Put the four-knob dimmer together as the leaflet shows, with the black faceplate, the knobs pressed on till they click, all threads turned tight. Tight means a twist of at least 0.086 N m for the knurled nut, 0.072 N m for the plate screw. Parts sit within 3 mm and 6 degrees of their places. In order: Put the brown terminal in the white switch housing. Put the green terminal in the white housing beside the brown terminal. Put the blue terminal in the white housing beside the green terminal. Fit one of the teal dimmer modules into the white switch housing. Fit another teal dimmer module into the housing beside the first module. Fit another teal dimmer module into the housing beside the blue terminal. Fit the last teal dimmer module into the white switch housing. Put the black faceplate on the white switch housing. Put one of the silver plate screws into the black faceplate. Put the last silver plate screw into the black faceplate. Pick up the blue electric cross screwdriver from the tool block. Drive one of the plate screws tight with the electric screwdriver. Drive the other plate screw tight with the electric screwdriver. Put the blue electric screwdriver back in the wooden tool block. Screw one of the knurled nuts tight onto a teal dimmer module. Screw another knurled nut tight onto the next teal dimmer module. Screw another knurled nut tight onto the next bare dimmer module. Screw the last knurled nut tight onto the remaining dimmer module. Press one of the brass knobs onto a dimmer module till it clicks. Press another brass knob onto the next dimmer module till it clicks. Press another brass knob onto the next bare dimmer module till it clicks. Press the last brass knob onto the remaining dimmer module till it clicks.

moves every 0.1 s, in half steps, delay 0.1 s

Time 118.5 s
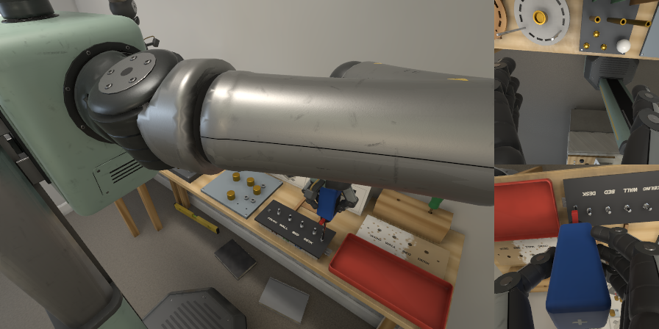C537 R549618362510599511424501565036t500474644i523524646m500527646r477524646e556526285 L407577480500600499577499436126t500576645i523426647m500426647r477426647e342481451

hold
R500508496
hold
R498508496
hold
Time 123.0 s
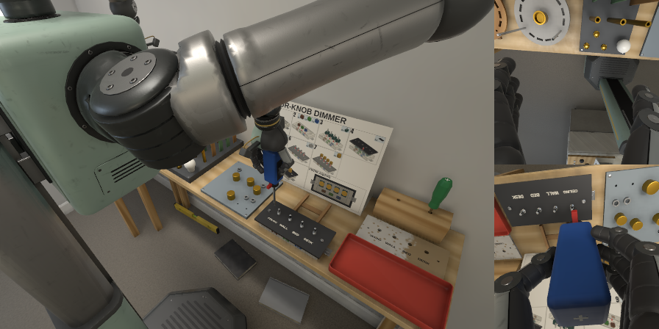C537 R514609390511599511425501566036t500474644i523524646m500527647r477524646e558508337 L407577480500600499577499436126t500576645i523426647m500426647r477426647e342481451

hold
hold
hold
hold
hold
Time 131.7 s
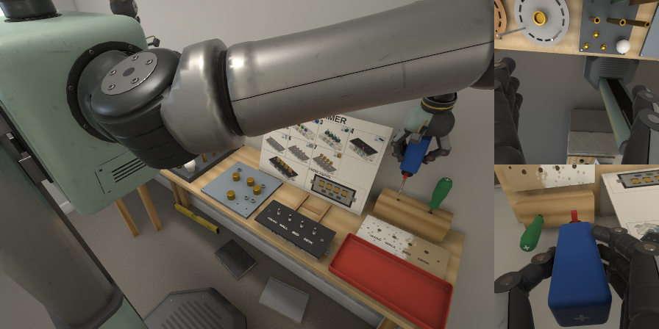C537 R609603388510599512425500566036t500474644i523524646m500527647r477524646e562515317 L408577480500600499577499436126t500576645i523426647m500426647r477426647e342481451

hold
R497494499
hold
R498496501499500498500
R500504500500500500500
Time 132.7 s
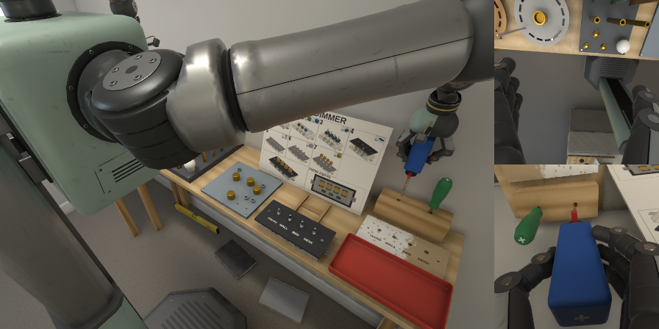C537 R613607390509599512425499566036t500474644i523524646m500527647r477524646e562517324 L407577480500600499577499436126t500576645i523426647m500426647r477426647e342481451

R496532497
R497538499
R499544498
R499546498
R496540497
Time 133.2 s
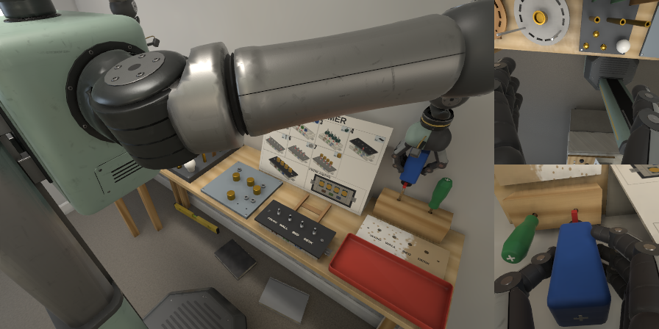C537 R613617391509599512425499566036t500474644i523524646m500527647r477524646e563522325 L407577480500600499577499436126t500576645i523426647m500426647r477426647e342481451

R497530499e499510516
R499516498
hold
hold
R496496497
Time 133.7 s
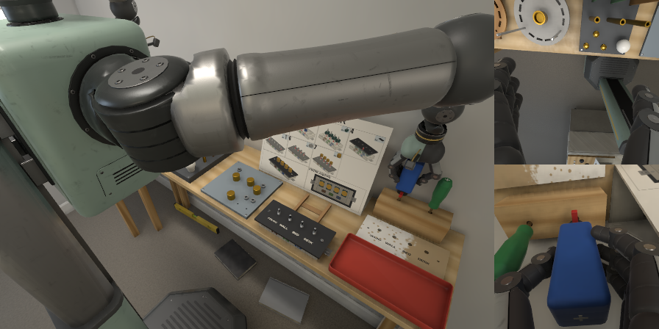C537 R613625391509599512425499566036t500474644i523524646m500527647r477524646e563525327 L407577480500600499577499436126t500576645i523426647m500426647r477426647e342481450

hold
R499498498t500526489i500485495m500483495r500485495
Rt500511497i500493499m500493499r500494499
R497496499t500499500i500500501m500500501r500500501
R498494496i500501500m500501500r500501500
hold
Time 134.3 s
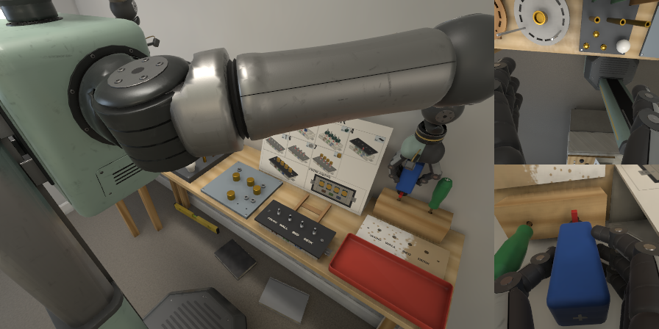C537 R613625391509599512425499566038t500473644i523525647m500528647r477525647e563525327 L407577480500600499577499436126t500576645i523426647m500426647r477426647e342481450

Rt500500499i500501499m500501499r500501499
Rt500499499i500502499m500502499r500502499
Rt500494500i500507500m500506500r500507500
Rt500491500i500510500m500507500r500511500
Rt500492501i500508500m500505500r500508500
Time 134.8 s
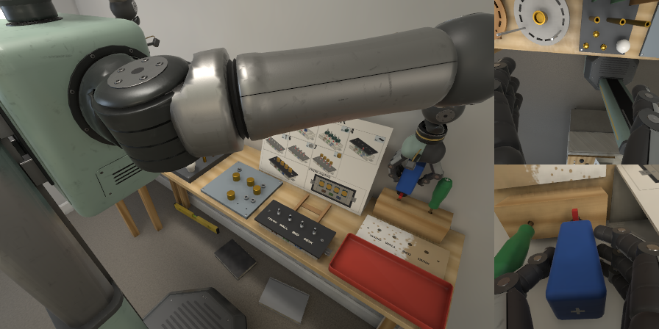C537 R613625390509599512425499566044t500470644i523528646m500531647r477528646e563525326 L407577480500600499577499436126t500576645i523426647m500426647r477426647e342481450

R497498499t500495501i500504500r500504500
R497480499e500502500
R497454499e499492498
R496432497e498478496
R496416497
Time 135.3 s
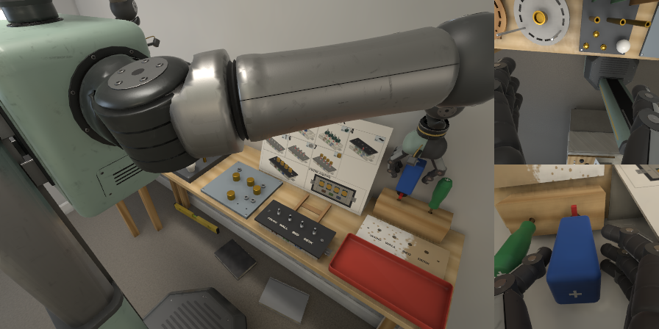C537 R613620390509599512425499566056t500462645i523536646m500536647r477536647e563524325 L407577480500600499577499436126t500576645i523426647m500426647r477426647e342482450

R485416487
R470430474e495464465
R454454458e494472445
R438478443
R432494439
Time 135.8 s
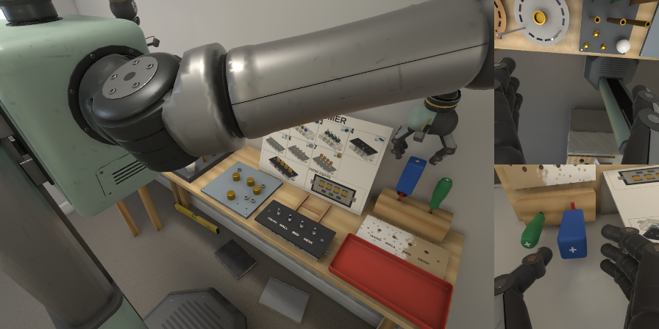C537 R607602386509599512425499566056t500462645i523536646m500536647r477536647e561515315 L407577480500600499577499436126t500576645i523426647m500426647r477426647e342481450

R439496445
R459496464
R483498488
hold
hold
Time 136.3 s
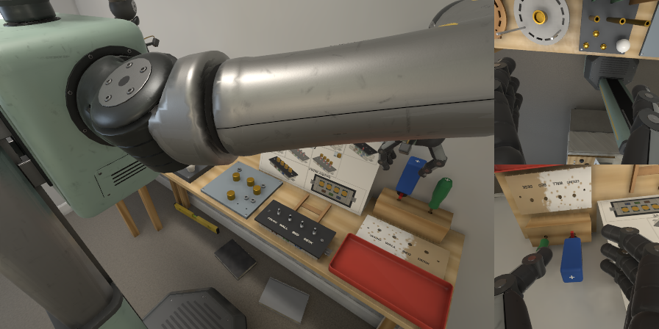C537 R595600374510599512425499566056t500462645i523536646m500536647r477536647e559517298 L407577479500600499577499436126t500576645i523426647m500426647r477426647e342481451

hold
Rt500497501i500507502m500504501r500507501
Rt500485503i500522501m500515502r500527502
Rt500473503i500544496m500528502r500543497
Rt500468500i500550489m500532499r500557482
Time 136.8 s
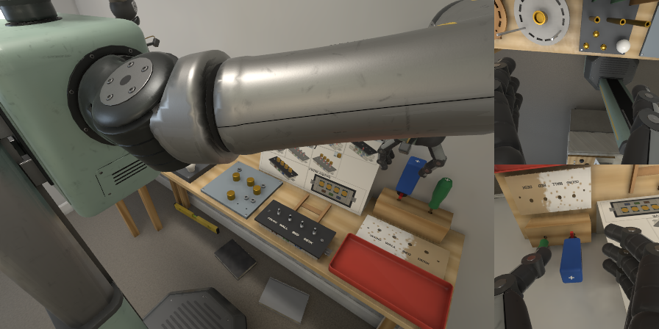C537 R595600374509599512425499566064t500459646i523543648m500540648r477544648e559517299 L407577480500600499577499436126t500576645i523426647m500426647r477426647e342481451

Rt500476498i500543483m500525497r500536486
Ri500526485r500520489
Rt500492497i500514489r500509493
Ri500507495r500508494
R497498499500498500500t500497498i500504497m500499500
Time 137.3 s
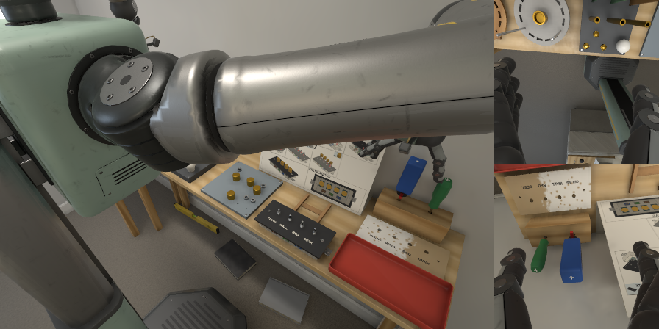C537 R595600374509599512425499566126t500428646i523599632m500573647r477596634e559517299 L407577480500600499577499436126t500576645i523426647m500426647r477426647e342481451

R486502507498494501500t500502499m500495500
R469508519498490501500t500507500m500492500
R450514534498484501500t500510500m500490500
R433520547498478501500t500511500m500489500
R425522553498476501500t500509500m500489500e506490546
